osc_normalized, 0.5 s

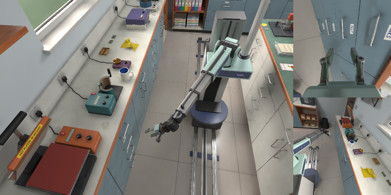R 706 -518 711, -1 -72 -69, -1 -69 72, 50. Base. Camera 1394 -319 1921, -64 -18 -75, -20 98 -6

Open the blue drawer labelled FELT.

[0.119, -0.361, -0.506, -0.265, 0.006, 0.004, 0.04, 0.000, 0.000, 0.000]
